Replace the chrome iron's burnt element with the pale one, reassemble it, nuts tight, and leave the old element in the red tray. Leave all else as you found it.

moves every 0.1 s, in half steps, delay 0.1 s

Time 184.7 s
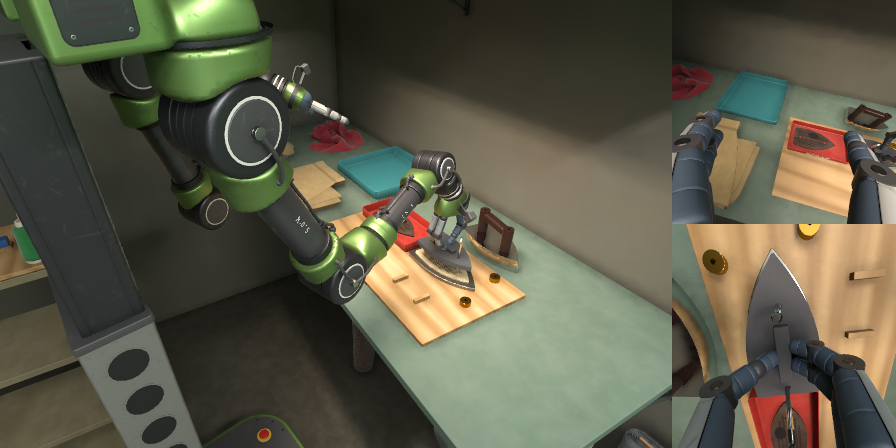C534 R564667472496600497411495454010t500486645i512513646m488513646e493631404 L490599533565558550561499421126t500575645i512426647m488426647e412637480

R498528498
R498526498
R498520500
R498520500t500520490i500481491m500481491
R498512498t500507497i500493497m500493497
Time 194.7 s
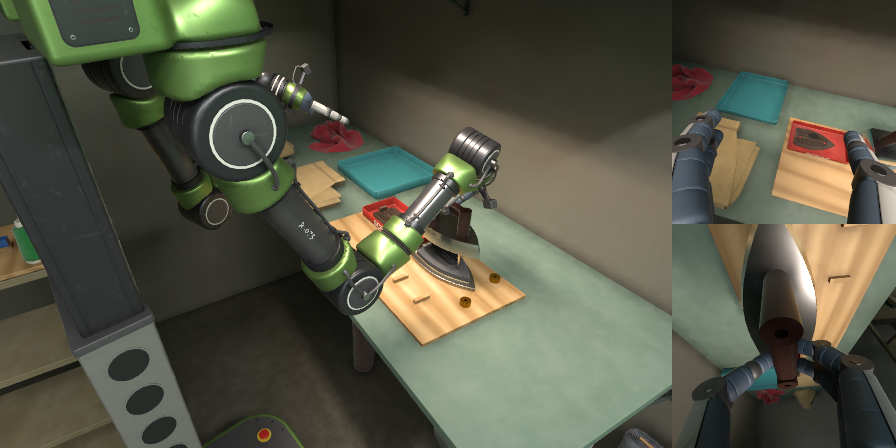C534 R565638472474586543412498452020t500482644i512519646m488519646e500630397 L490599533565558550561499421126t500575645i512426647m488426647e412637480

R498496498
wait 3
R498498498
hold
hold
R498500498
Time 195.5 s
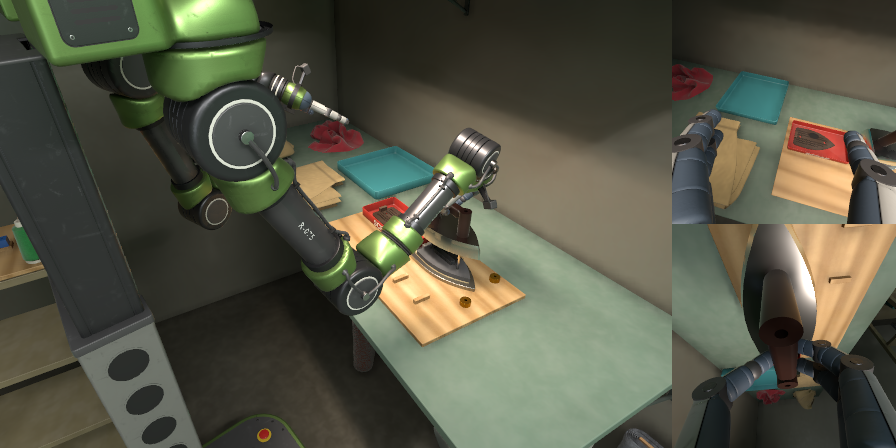C534 R565638472474587543412498452020t500482644i512519646m488519646e500630397 L490599533565558550561499421126t500575645i512426647m488426647e412637480

R498502498500500502500
R496506497
R496508497
R498508498t500525488i500475489m500477490
R498506498
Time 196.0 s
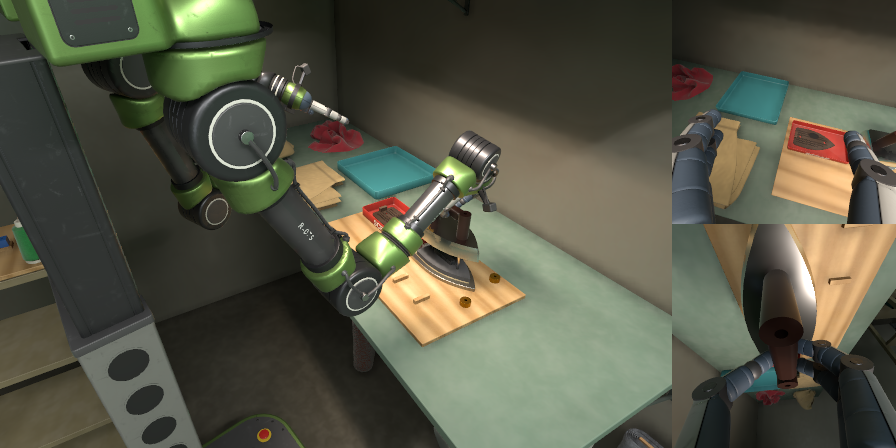C534 R565640472474586543412497452020t500482644i512519646m488519646e500630397 L490599533565558550561499421126t500575645i512426647m488426647e412637480

R498502498
R498500498
hold
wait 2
R498500498498500498500
R498504498
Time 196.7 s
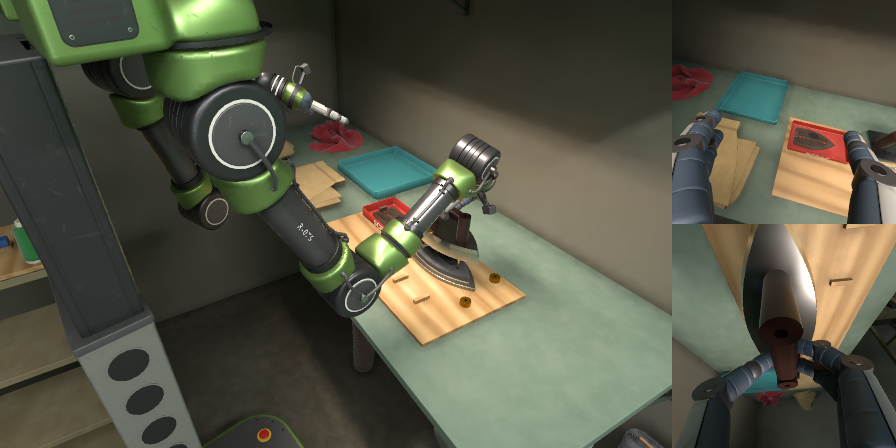C534 R565641472474586543412497452020t500482644i512519646m488519646e499631396 L490599533565558550561499421126t500575645i512426647m488426647e412637480

R498508498
R498510498
hold
hold
hold
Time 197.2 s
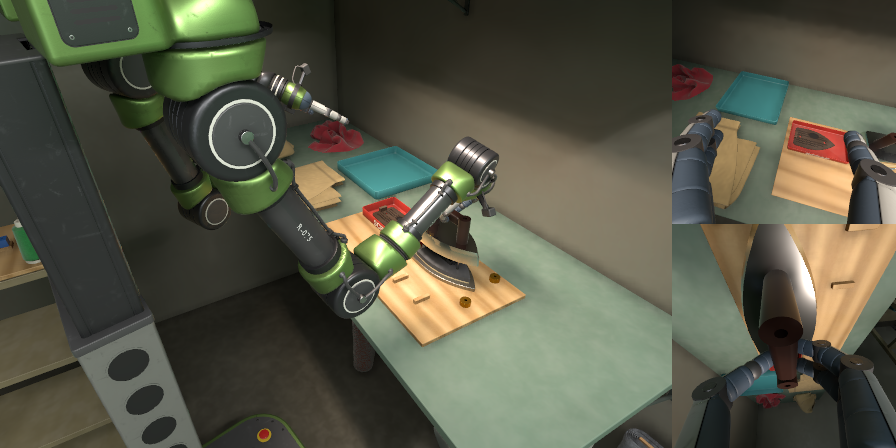C534 R565644472474587542412498452020t500482644i512519646m488519646e499631396 L490599533565558550561499421126t500575645i512426647m488426647e412637480

hold
R498510498
R498522498
R498534498
R498536498
R498538498
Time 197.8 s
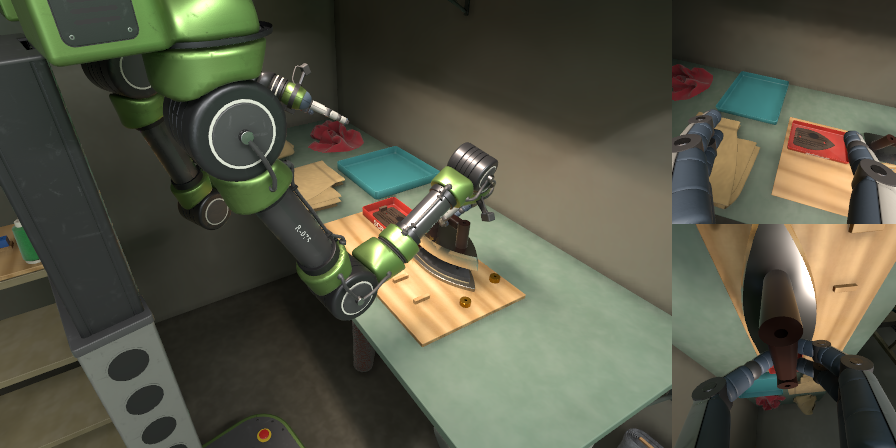C534 R565647472474587542412497452020t500482644i512519646m488519646e497632395 L490599533565558550561499421126t500575645i512426647m488426647e412637480

R498538498
R498538498
R498538498
R498532498
R498524498t500519492i500480492m500482493
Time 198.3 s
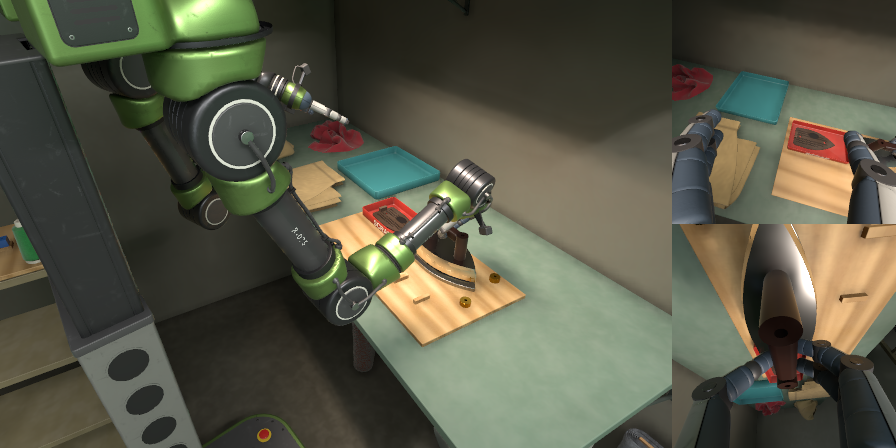C534 R565656472474587542412497452020t500482644i512519646m488519646e495633394 L490599533565558550561499421126t500575645i512426647m488426647e412637480

R498514498t500507498i500493498m500494498
Rt500499500i500501500m500501500
Rt500498500i500502500m500502500
Rt500497500i500503500m500503500
Rt500497500i500504500m500504500
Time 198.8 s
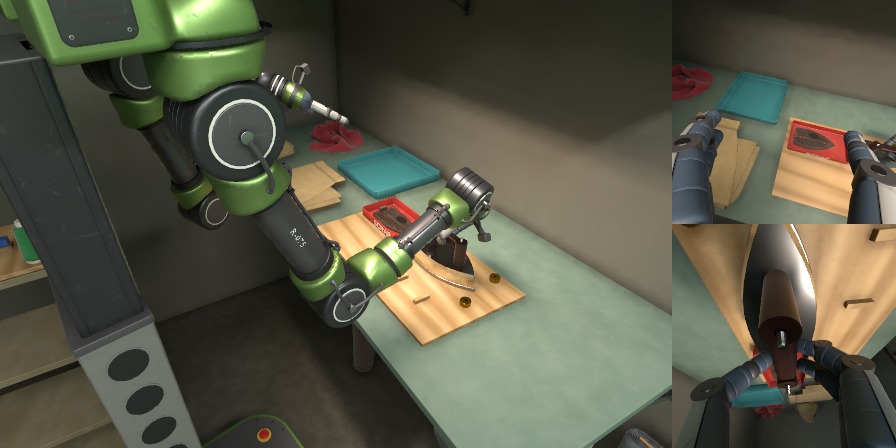C534 R565660472474587542412498452024t500480645i512521646m488521646e494633393 L490599533565558550561499421126t500575645i512426647m488426647e412637480

Rt500493500i500506500m500506500
hold
Rt500495501i500504500
Rm500502501
hold
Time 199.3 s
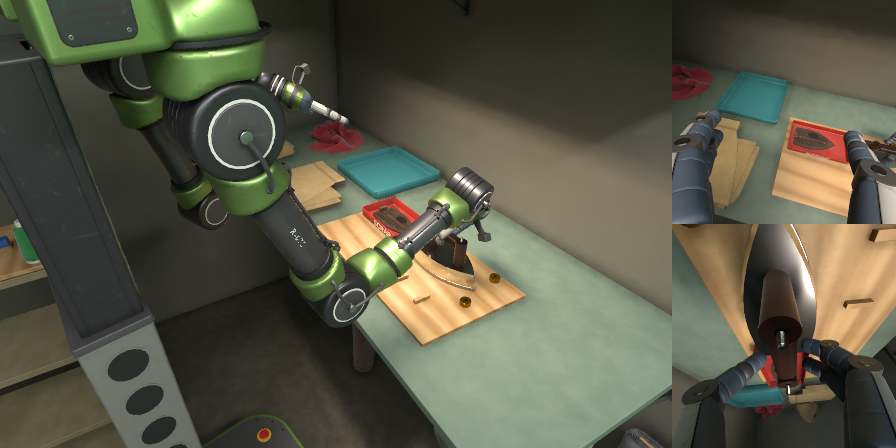C534 R565660472474587542412498452038t500472645i512527646m488527646e494633393 L490599533565558550561499421126t500575645i512426647m488426647e412637480

hold
R498494498 L498494498
R498480500e502482502 L498482498e502482500
R498462500e502464502 L498464498e502464500
R498444500e504448503 L498446498e504450503
R498434498e504444503 L496434497e509444509
R498436498e504444503 L496436497e507444509
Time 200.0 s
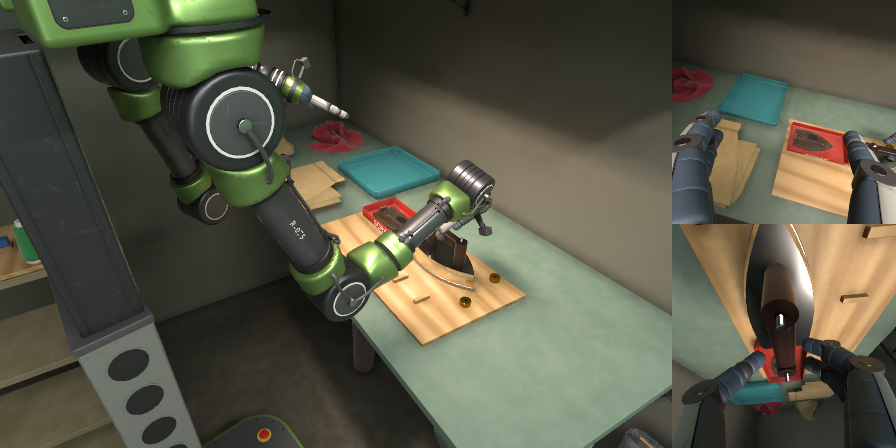C534 R565655472474587542412498452040t500471646i512528646m488528647e494629393 L490594533565558550561499421126t500575645i512426647m488426647e412633480

R498442498e504446503 L498440498e503446505
R498448498e502446502 L498446500e502446500
R498456498e500446500 L498454500e495448493
R498470498e500458500 L498470498e492462489
L498486498
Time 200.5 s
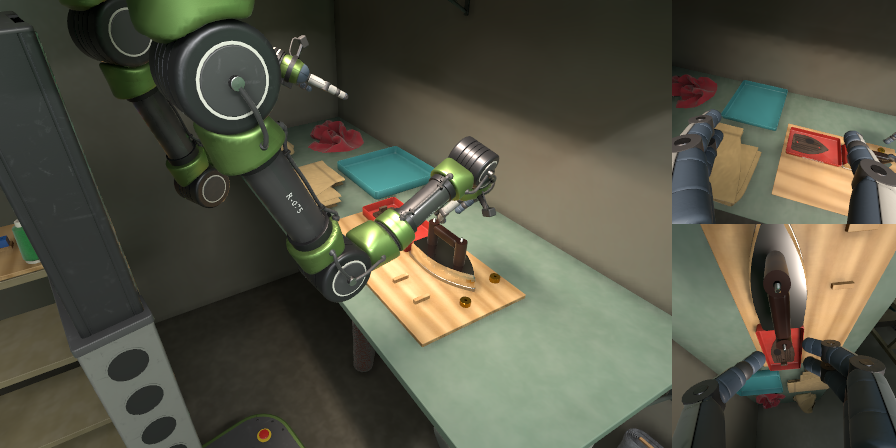C534 R565642472474587542412498452040t500471646i512528646m488528647e495617393 L490582533565558550561499421126t500575645i512426647m488426647e413621481

hold
R498498500
hold
hold
hold
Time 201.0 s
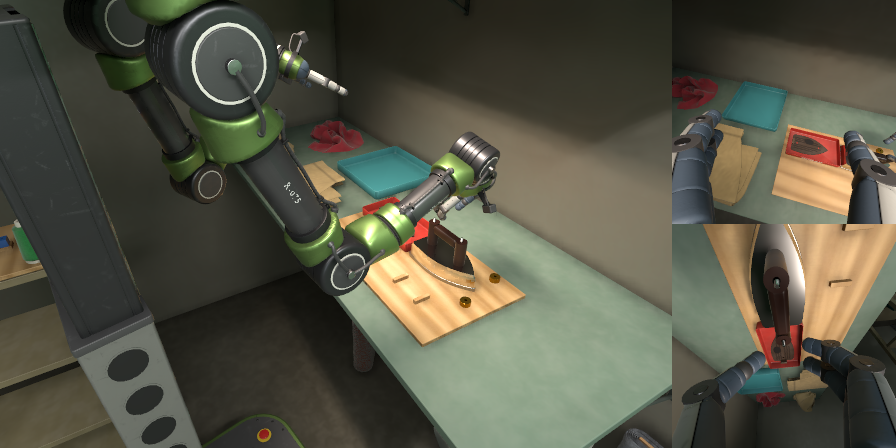C534 R565641472474587542412497452040t500471646i512528646m488528647e494615393 L490580533565558550561499421126t500575645i512426647m488426647e412618479

R501502478494504497500t500501500m500499500
R505506454484506496500t500508498i500494499m500493498
R508512430475510490500t500503500i500497500m500497500
R509514414468514487500t500509498i500493499m500493499
R509522408462516484500t500498501i500500501m500501501
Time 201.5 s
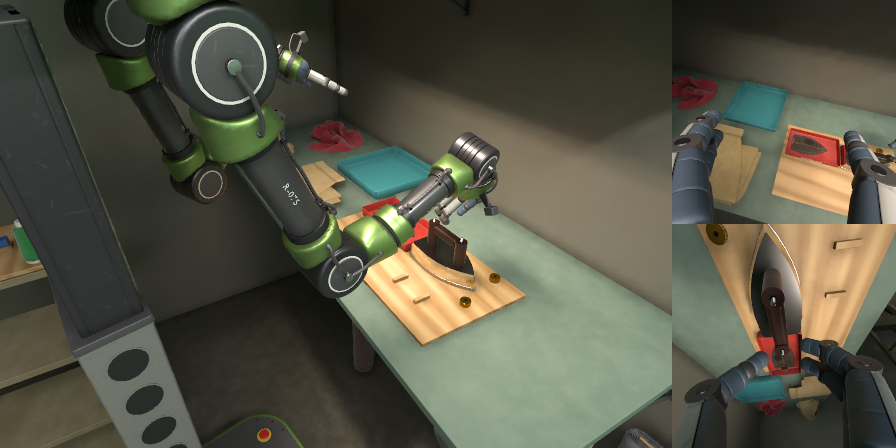C534 R566642466478590537411496455032t500476645i512525646m488524646e493615392 L490580533565558550561499421126t500575645i512426647m488426647e412618480

R510534406460518482500
R511554409460518482500
R511574413464516483500
R509594423470516485500i500501500
R508604434476514486500
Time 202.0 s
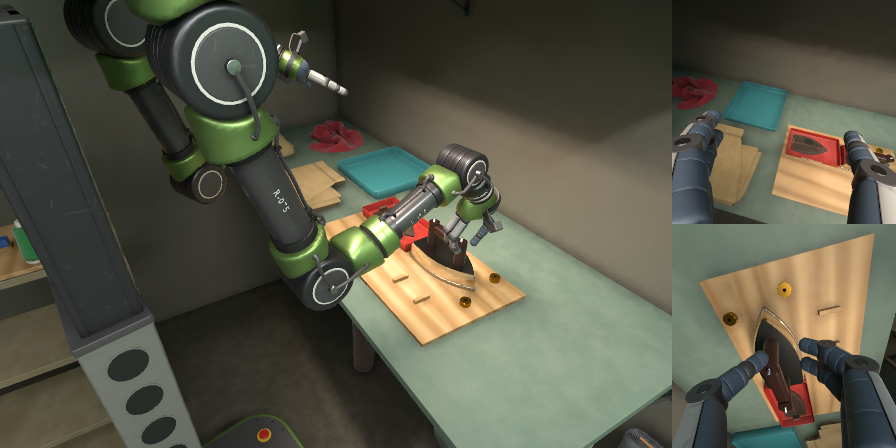C534 R569651446493599513406497467033t500474646i512524647m488525647e486618388 L490580533565558550561499421126t500575645i512426647m488426647e412618480

R505594452483510489500
R503574468489506492500
R499546482
hold
hold
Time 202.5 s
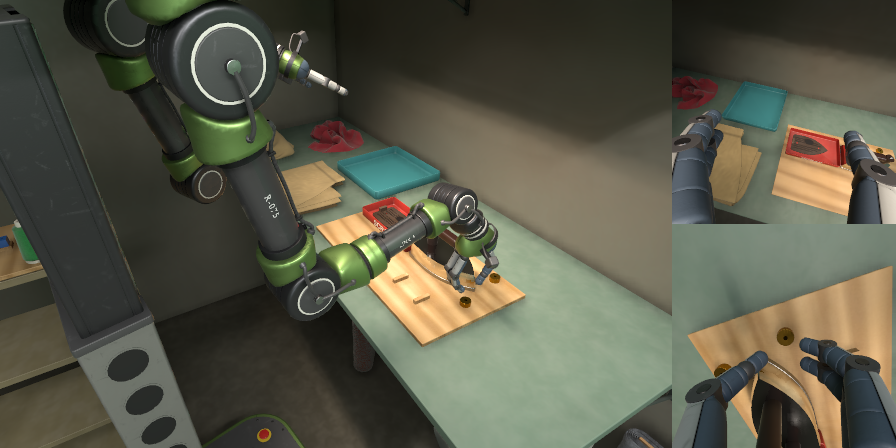C534 R571670436500600501403500474034t500474646i512525647m488525647e481619384 L490580533565558550561499421126t500575645i512426647m488426647e412618480

hold
hold
R500516500498500500500
R500534500
R500550500
R498552498
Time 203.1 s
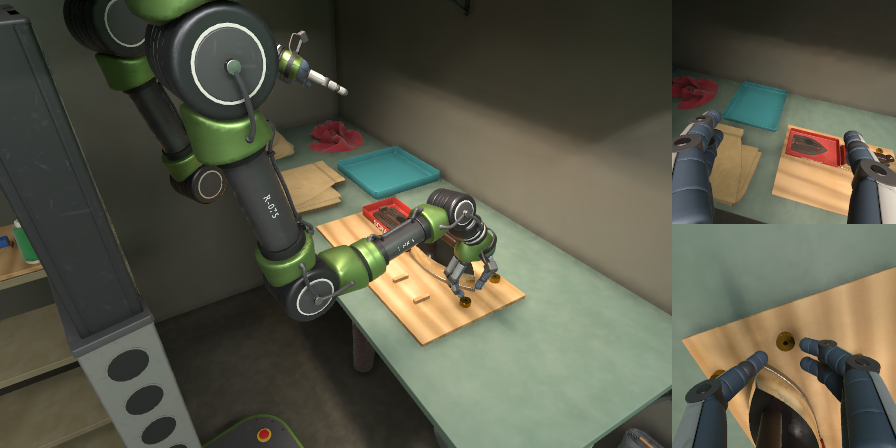C534 R571673436500600500403500474034t500474646i512525647m488525647e481619384 L490580533565558550561499421126t500575645i512426647m488426647e412618480

R498544498
R498532498t500504500i500495500m500495500
Rt500510500i500494500m500494500
R498506500t500505500i500494500
Rt500505500i500494500m500494500
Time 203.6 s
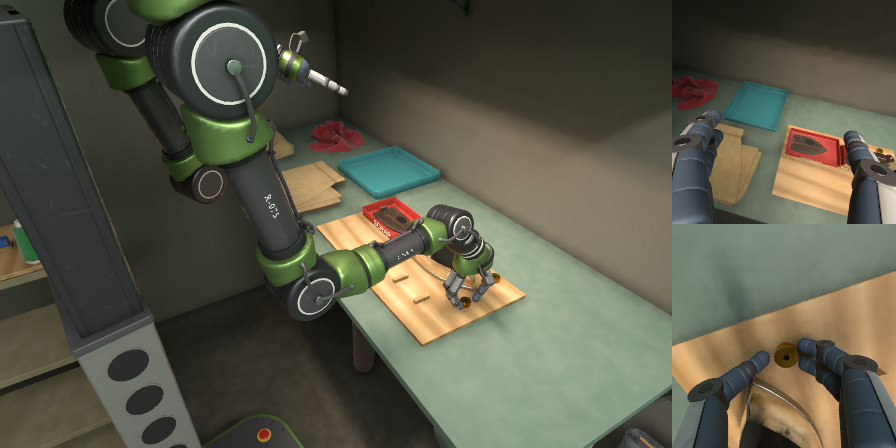C534 R571682436500600499403500474027t500478646i512522647m488521647e481619384 L490580533565558550561499421126t500575645i512426647m488426647e412618480

Rt500501500i500499500m500499500
Rt500506498i500496498m500495498
Rt500511496i500493497m500492497
Rt500514494i500490496m500490496
Rt500512495i500491497
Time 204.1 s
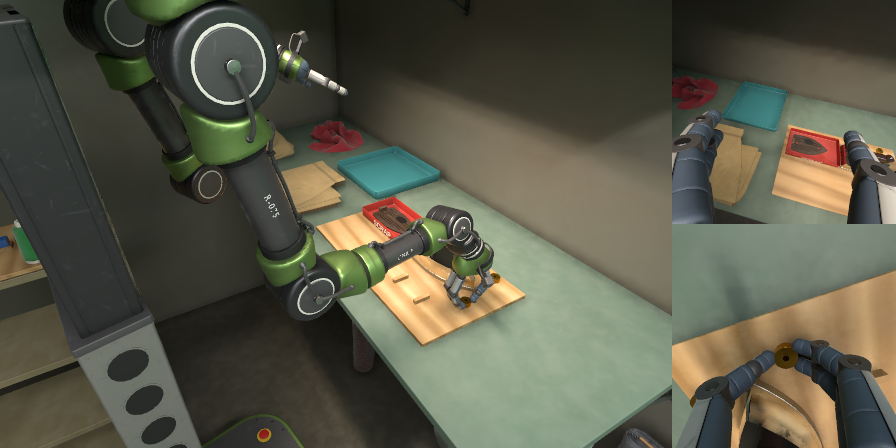C534 R571682436500600500403500474017t500483645i512517646m488517646e481619384 L490580533565558550561499421126t500575645i512426647m488426647e412618480

Rt500511496m500490497
hold
hold
R498478500
R498454500
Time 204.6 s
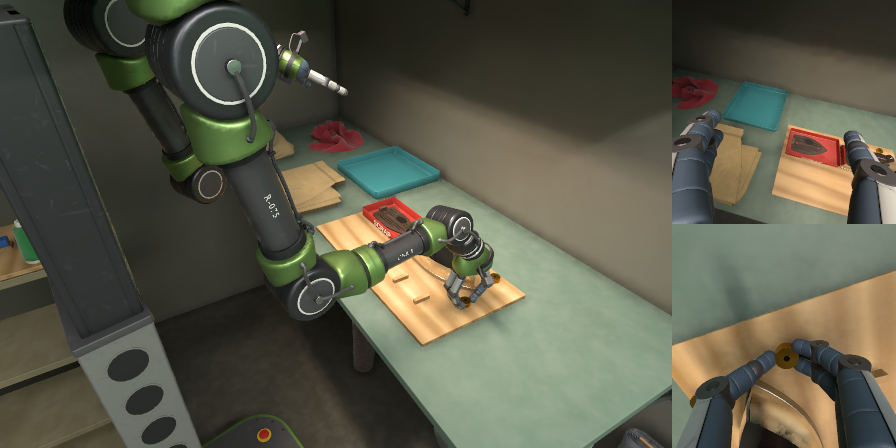C534 R571682436500600499403500474016t500484644i512517646m488517646e481619384 L490580533565558550561499421126t500575645i512426647m488426647e412618480

R497422506
R496400514500498500500
R492386527500494500500
R488386541500488500500
R483396558500484500500
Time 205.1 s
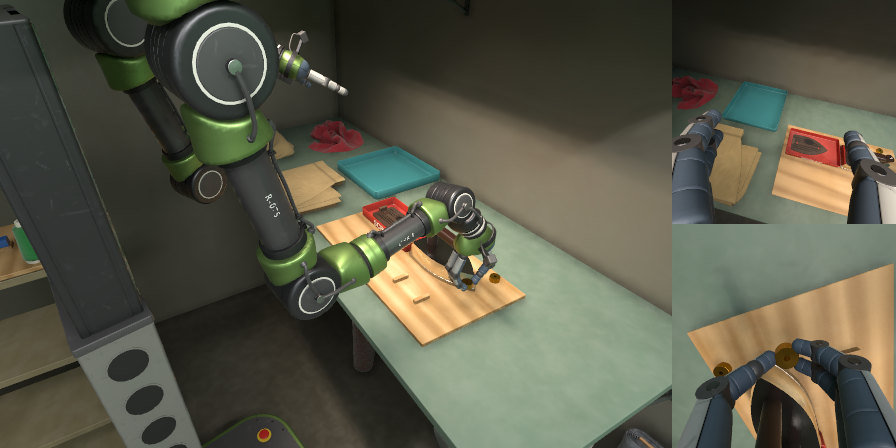C534 R570666438500600500404500473016t500484644i512517646m488517646e482619385 L490580533565558550561499421126t500575645i512426647m488426647e412618480

R481408576500480500500
R476424594500478502500
R472442605500476502500
R469458611500476502500
R469470615500476500500
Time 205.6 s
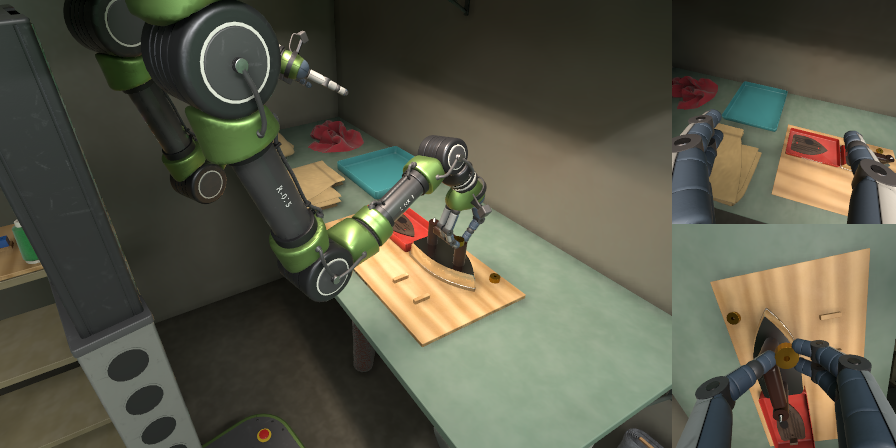C534 R566648455500600499408500460016t500484644i512517646m488517646e487617393 L490580533565558550561499421126t500575645i512426647m488426647e412618480

R471476617500476500500
R471478613502476500500
R476480594502482500500
R480482568502486500500
R488488539
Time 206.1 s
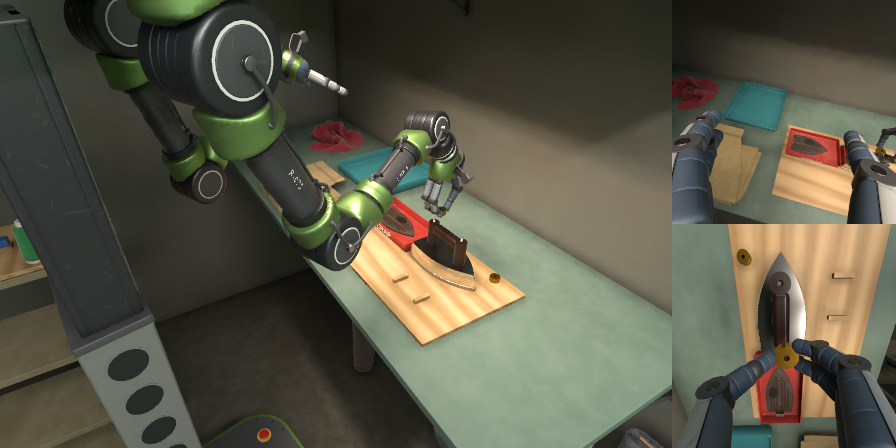C534 R560643479500600499417499445016t500484644i512517646m488517646e492611406 L490580533565558550561499421126t500575645i512426647m488426647e412618480

hold
R497496504
hold
hold
hold
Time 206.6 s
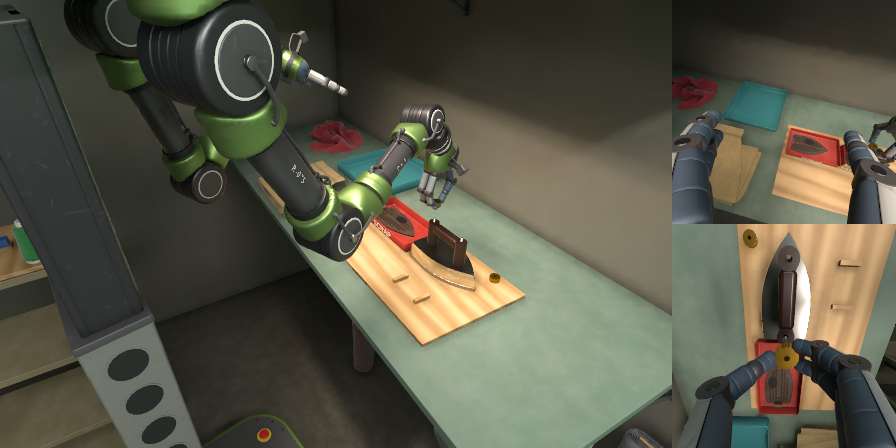C534 R559642484500600499418500442016t500484644i512517646m488517646e493610409 L490580533565558550561499421126t500575645i512426647m488426647e412618480

R498520498
R499538496
R499548496
R501542496502502498500
R501530496502512498500
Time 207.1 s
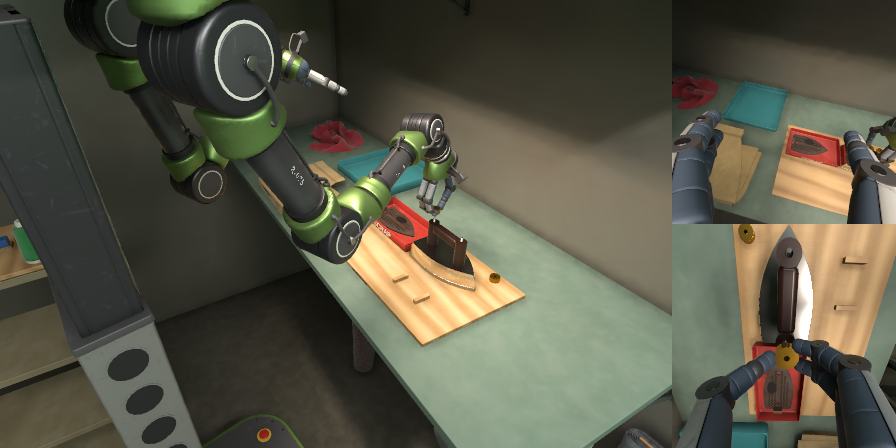C534 R559648484500600500418500442016t500484644i512517646m488517646e492611408 L490580533565558550561499421126t500575645i512426647m488426647e412618480

R499520496502524498500
R498512498500534500500
R498510498500542500500
R500508498500546500500
R500506498500546500500
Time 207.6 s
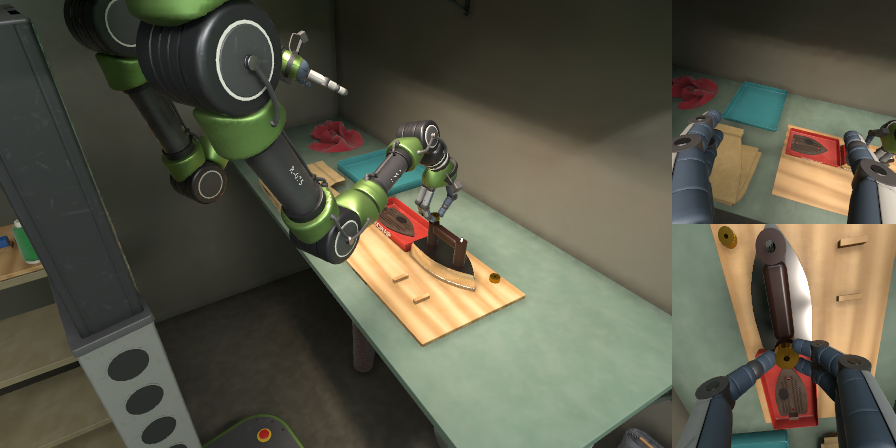C534 R559652484500600500408500460016t500484644i512517646m488517646e491611408 L490580533565558550561499421126t500575645i512426647m488426647e412618480

R501504496500546500500
R499500496500544500500
R499500496500532498500
hold
hold
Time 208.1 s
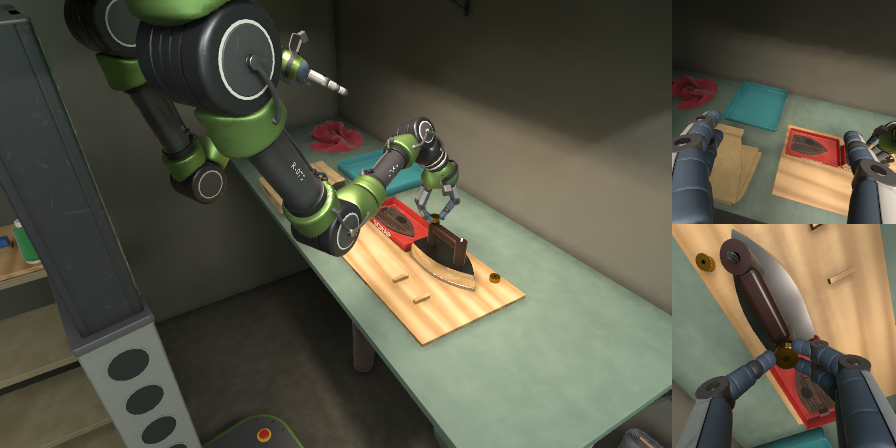C534 R559653484500600500401500489016t500484645i512516646m488517646e492609411 L490580533565558550561499421126t500575645i512426647m488426647e412618480

hold
hold
R499500496500540502500
R499500496500578502500
R499500496500608500500
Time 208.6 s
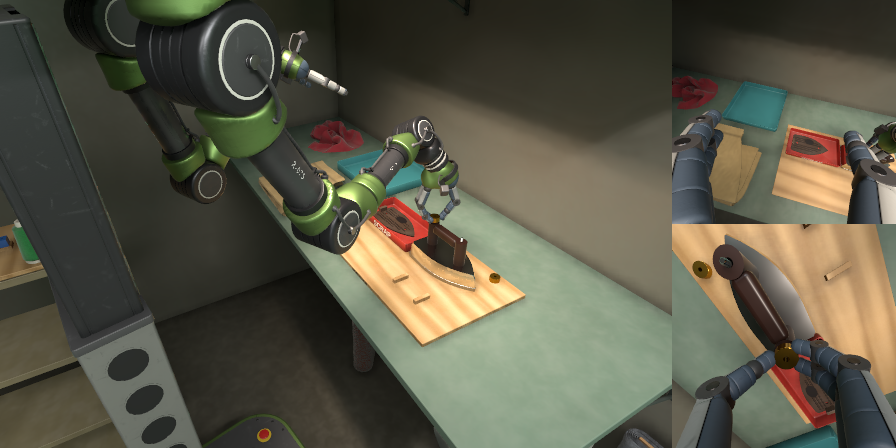C534 R559653484500600500400500502016t500484645i512516646m488517646e492609412 L490580533565558550561499421126t500575645i512426647m488426647e412618480

R499500496500616498500
R499498496500620498500
R499500496500614500500t500508497i500494498m500492497
R499498496498582500500t500503499i500498499m500497499
R501498496498536500500t500499500i500501500m500501500
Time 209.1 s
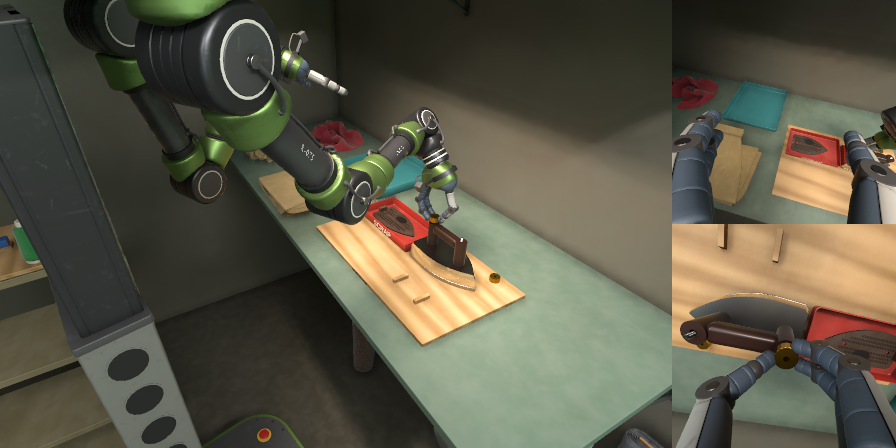C534 R559653483500600501428499570016t500484645i512516646m488517646e498600423 L490580533565558550561499421126t500575645i512426647m488426647e412618479

R500500498500470500500t500498500i500502500m500502500
R500500498500414500500t500497500i500503500m500503500
R500498498500378500500t500497500m500503500
R500496498500364498500
R500496498500360498500
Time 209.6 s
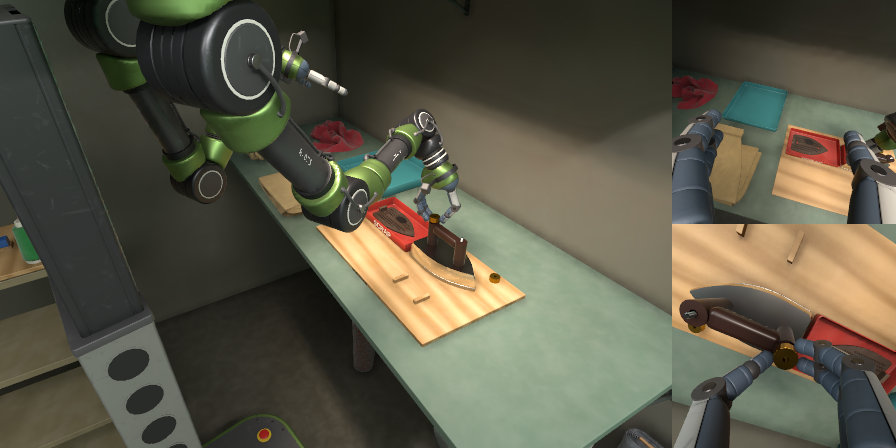C534 R559653484499600500410499544024t500480645i512520646m488521646e496603420 L490580533565558550561499421126t500575645i512426647m488426647e412619480

R500498498500360498500t500503501i500497501m500496500
R500498500500360498500m500495500
R500498500501366496500t500504500i500496500
R500498500503406496500t500501500i500499500m500499500
R500498498502458498500t500505498i500497499m500498499
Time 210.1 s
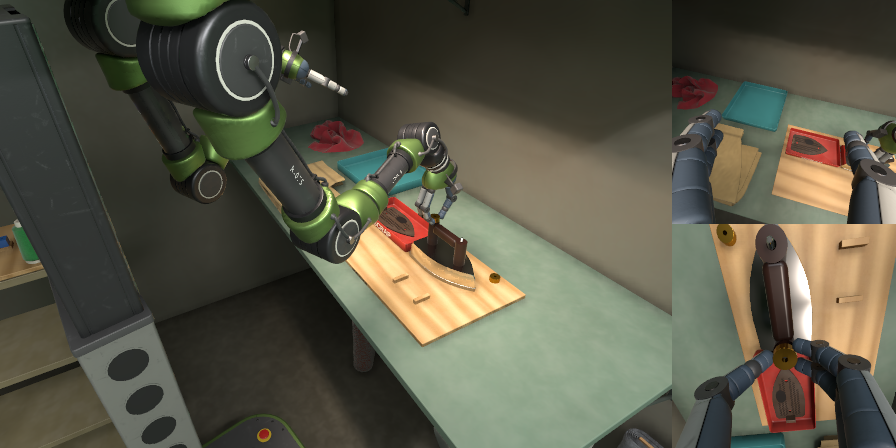C534 R559653484499600499415499448020t500481646i512517647m488517647e491611408 L490580533565558550561499421126t500575645i512426647m488426647e412618480

R499498496502528500500t500510496i500494497m500494497
R501498496500584500500t500511496i500492497m500492497
R499498496500620500500
R499498496500636498500t500511496i500493498m500492498
R499496496500640498500t500512496
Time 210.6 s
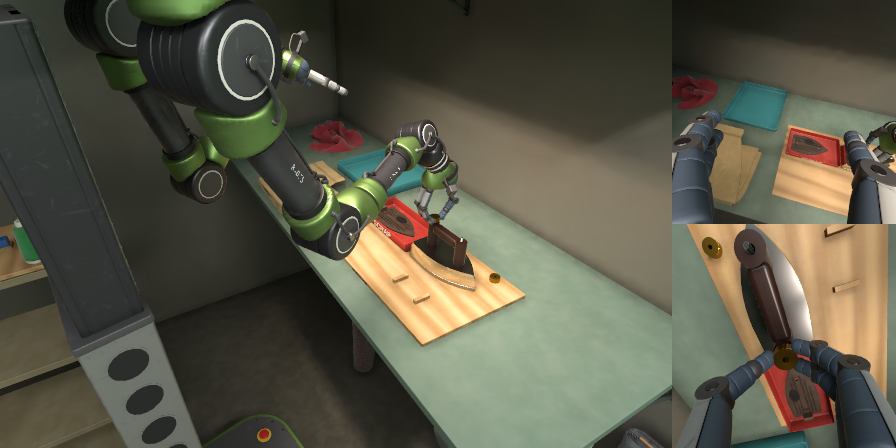C534 R559653484499600500402499482017t500483645i512516646m488517646e492610410 L490580533565558550561499421126t500575645i512426647m488426647e412618480

R499496496500642498500t500512495i500492497m500491497
R499498496498642498500
R499496496498634500500t500509497i500494498m500493498
R499496496498596500500t500503499i500498499m500498499
R501496496498544500500t500499500i500501500m500501500
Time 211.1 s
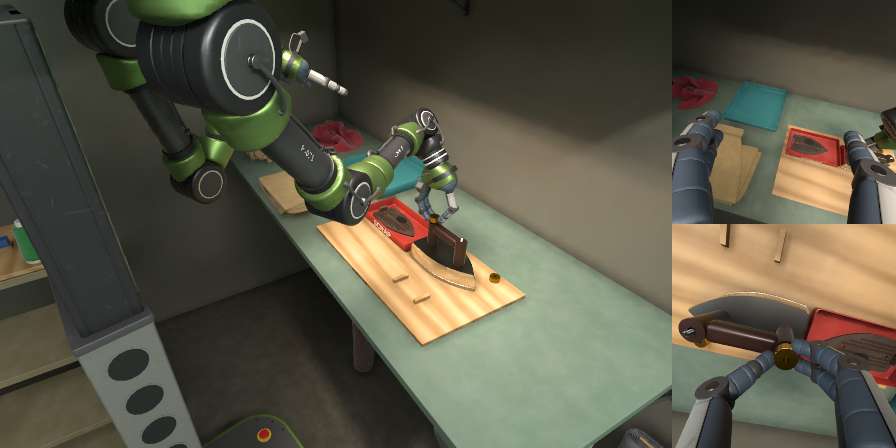C534 R559653483500600501432499573017t500483645i512516646m488517646e498600423 L490580533565558550561499421126t500575645i512426647m488426647e412618479

R501498496500474500500t500498500i500502500m500502500
R500498498500414500500t500496500i500503500m500503500
R500498498500378500500m500503500
R500498498500364498500i500502500m500502500
R500498498500360498500t500498500
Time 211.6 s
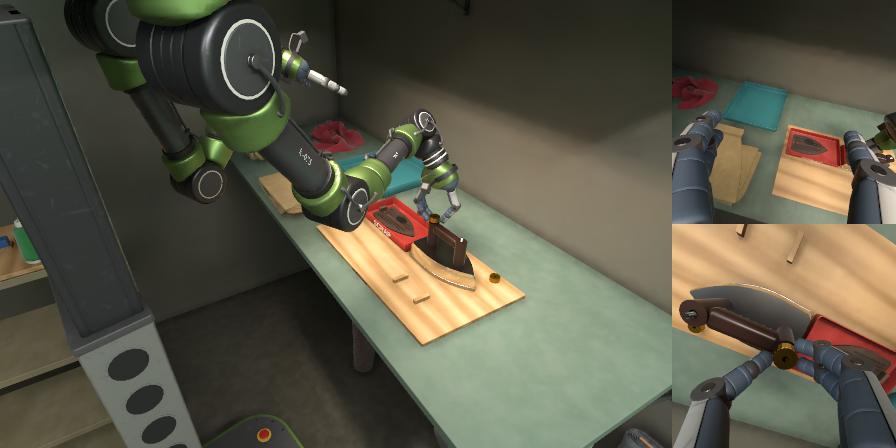C534 R559653484499600500410499544024t500479645i512520646m488521646e496603421 L490580533565558550561499421126t500575645i512426647m488426647e412619479

R500498498500358498500t500503500i500497500m500496500
R500498498500358498500
R500496498503368496500t500504500i500496500m500496500
R502496498503406496500t500499500i500499500m500499500
Rt500503499i500499500m500498499
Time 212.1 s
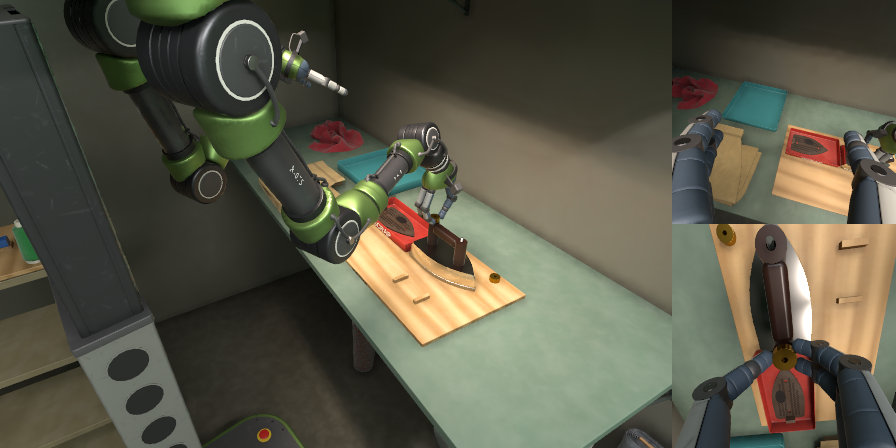C534 R559653484499600499415499448020t500480645i512517646m488518647e491611408 L490580533565558550561499421126t500575645i512426647m488426647e412618480

Rt500508497i500495498m500494498
Rt500512495i500492497m500491496
R498498498502498500500m500491497
Ri500492498m500490497
Rt500510497
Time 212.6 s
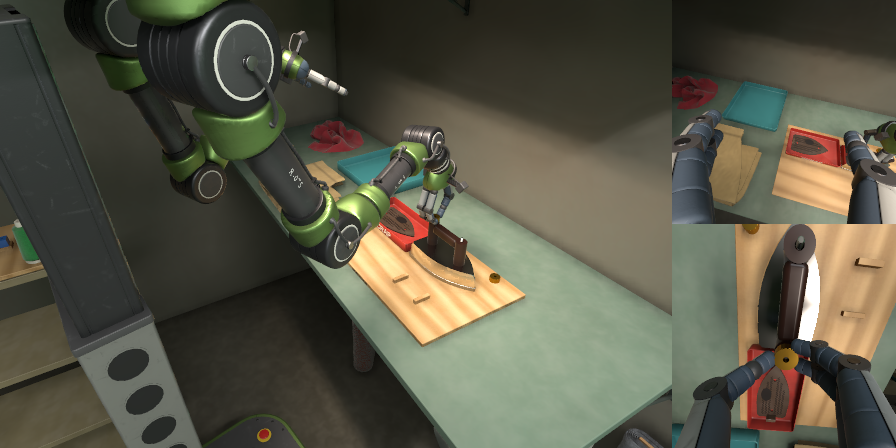C534 R559653484500600500423500436017t500483644i512516646m488517646e491612406 L490580533565558550561499421126t500575645i512426647m488426647e412618480

R498498498500500500500
R498498498500526500500
R498498498500568500500
R498498498500608500500
R500498498500630500500
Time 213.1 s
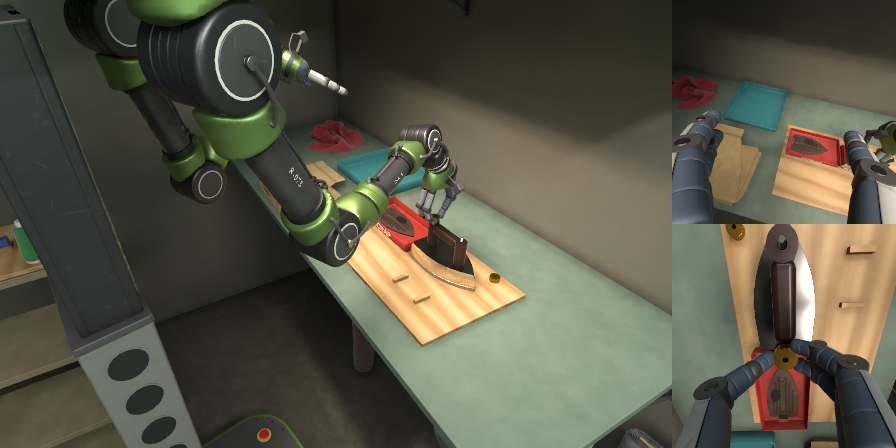C534 R559653484500600500411500455016t500483644i512515646m488516646e491611407 L490580533565558550561499421126t500575645i512426647m488426647e412618480

R501498496500640500500
R501498496500642498500
R499498496498642498500
R499498496498642500500
R501498496498618500500t500505498i500496498m500495498
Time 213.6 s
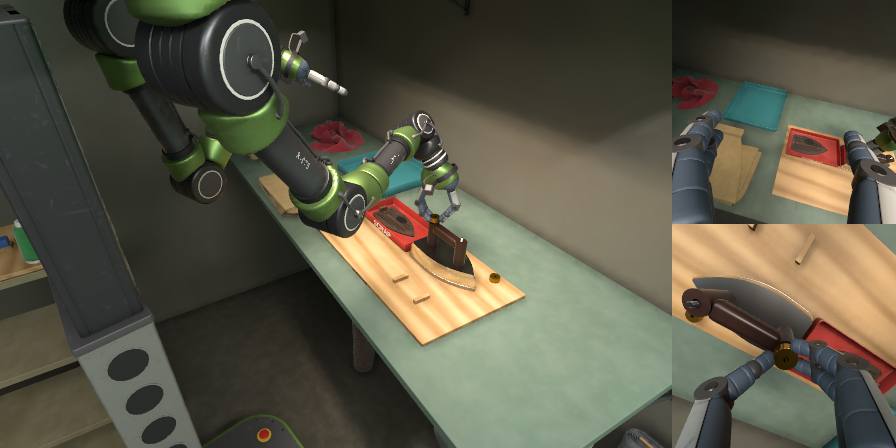C534 R559653483500600501414499551016t500483644i512515646m488517646e495604418 L490580533565558550561499421126t500575645i512426647m488426647e412618480

R501496496498574500500t500501500i500500501m500500501
R500498498498510500500t500498500i500501500m500502500
R500498498500442500500t500497500i500502500m500502500
R500500498500392500500t500497500i500502499m500502499
R500498498500368500500m500502500
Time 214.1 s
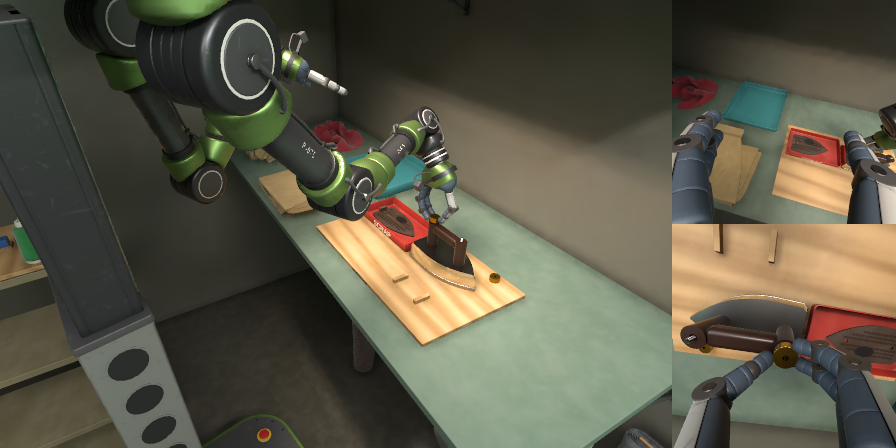C534 R559653484500600500427500568021t500480645i512518646m488519647e499599424 L490580533565558550561499421126t500575645i512426647m488426647e412618480

R500498498500360500500i500501500
R500498498500360498500i500502500m500502500
R500498498500360498500t500503501i500497501m500495500
R498498498500360498500m500495500
R500496498503384496500t500504500i500496500
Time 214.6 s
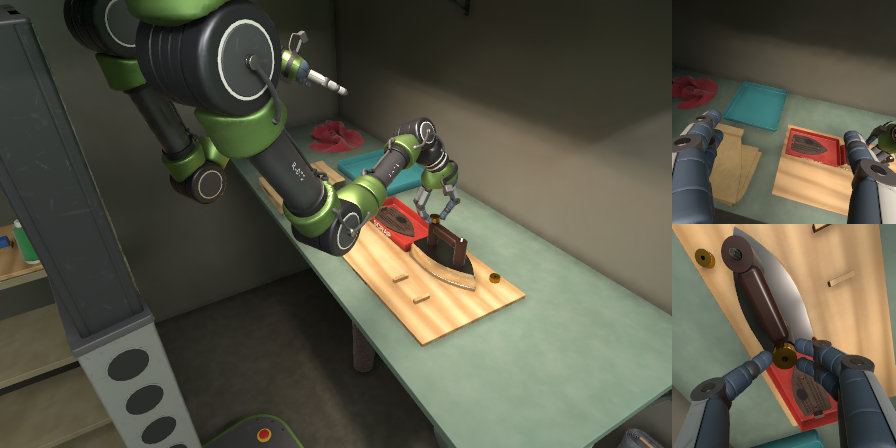C534 R559653484499600499404499473022t500480645i512519647m488519647e492609411 L490580533565558550561499421126t500575645i512426647m488426647e412618480

R500498500503428496500t500501500i500499500m500500499
R500498498502492498500t500506497i500497498m500497498
R501498496500558500500t500510496i500492497m500492497
R501498496500606500500
R501498496500630500500m500492498
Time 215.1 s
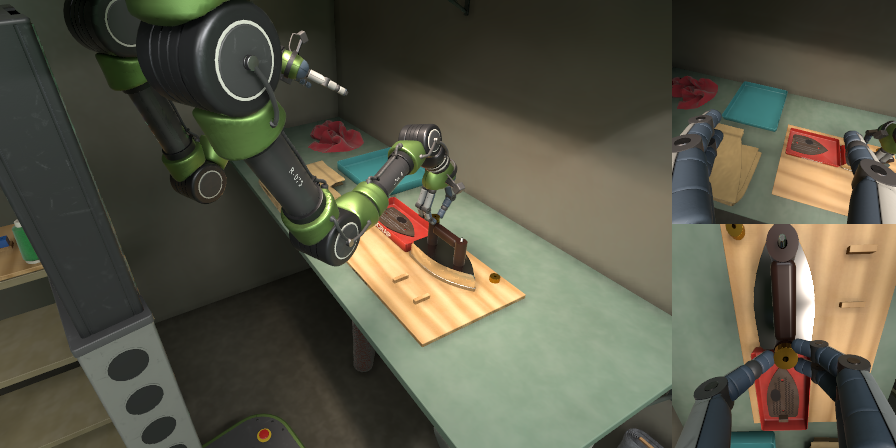C534 R559653484499600500411499455017t500482645i512516646m488517646e491611407 L490580533565558550561499421126t500575645i512426647m488426647e412618480

R501498496500640498500t500507497i500495498m500494498
R499498494500642498500
R499498494500642498500
R499498496500642498500t500507498
R499496496498616498500t500504499i500497499m500497499
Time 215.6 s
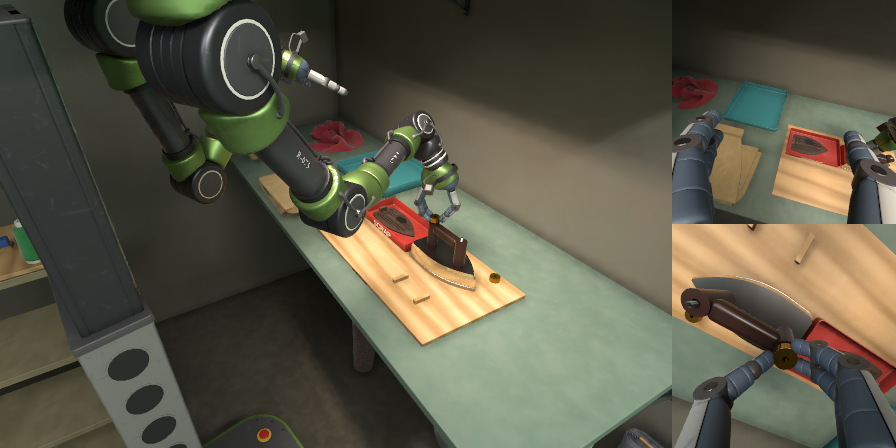C534 R559653484499600501414499552017t500482644i512516646m488516646e495604419 L490580533565558550561499421126t500575645i512426647m488426647e412618480

R501496496498574500500t500500501i500500501m500500501
R501496496498508500500t500499500i500502500m500502500
R501498496500442500500t500497500i500503500m500503500
R500498498500392500500
R500498498500368500500
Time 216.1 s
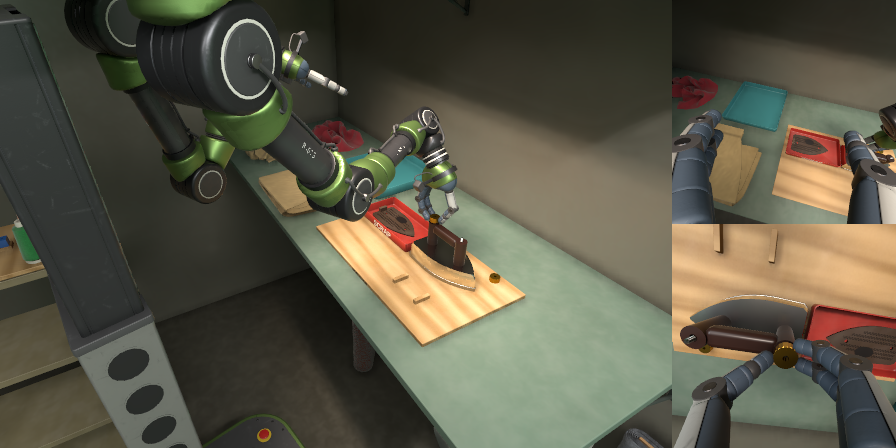C534 R559653484500600500427500568022t500480645i512519646m488519646e499599424 L490580533565558550561499421126t500575645i512426647m488426647e412619479

R500498498500360498500i500502500m500502500
R500498498500360498500t500499500i500502500m500502500
R500498498500360498500t500503500i500496500m500496500
R500498500500360498500i500496500
R500498500503384496500i500496500
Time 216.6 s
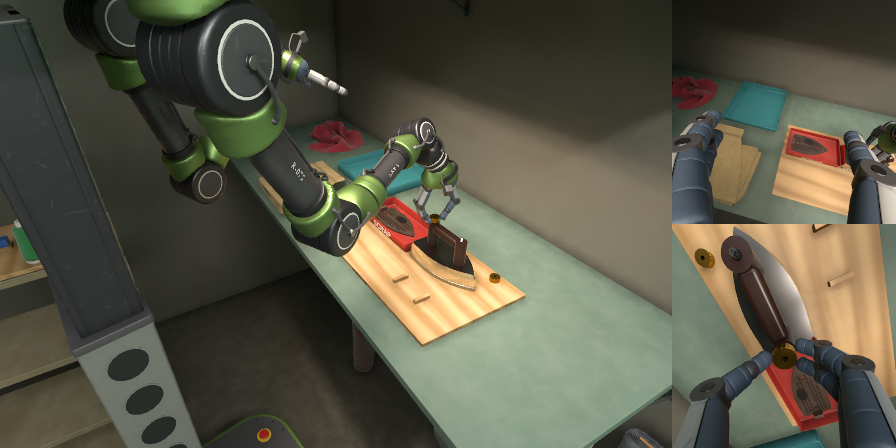C534 R559653484499600499404498473022t500480645i512519646m488519646e492609411 L490580533565558550561499421126t500575645i512426647m488426647e412618480

R500496500503428496500t500499500i500501500m500501500
R500496498t500504499i500497499m500498499
Rt500509497i500493498m500493498
Rt500508497i500494498m500494498
Rt500507498i500493498m500493498
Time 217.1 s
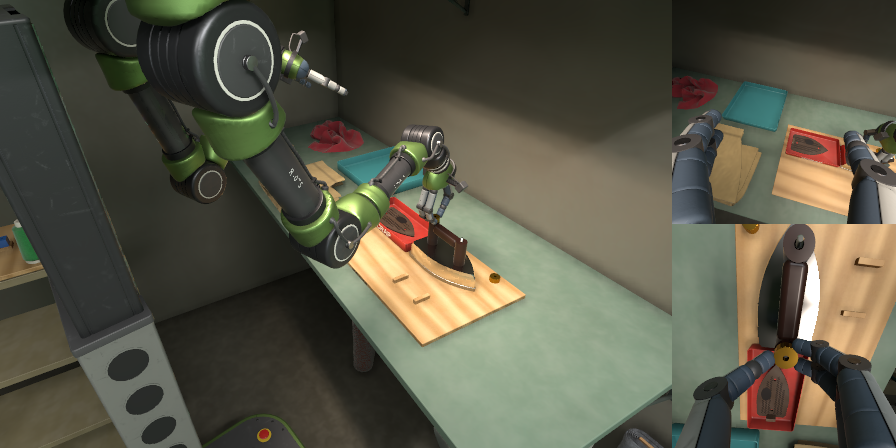C534 R559653484500600500423500436017t500483644i512517646m488517646e491611406 L490580533565558550561499421126t500575645i512426647m488426647e412618480

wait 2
R501498496
hold
R501498494
Rt500508497i500493498m500492498
Rt500509496i500492497m500491497
R501498496t500511496i500491497
Rm500491497
R501498496500506500500
R501498494500546500500
R501498494500590500500
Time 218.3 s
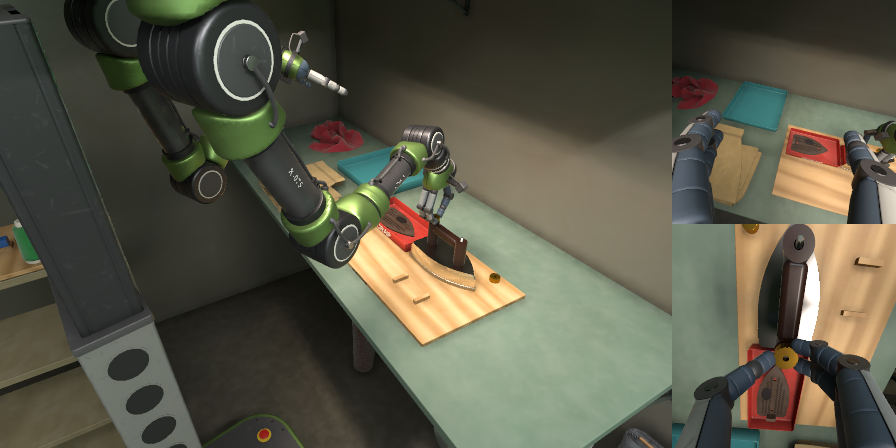C534 R559653484500600500423500437016t500483644i512516646m488517646e491612406 L490580533565558550561499421126t500575645i512426647m488426647e412618480

R501498494500622500500
R501498494500636500500
R501498494500642498500
R501498494500642498500
R499498494498642498500
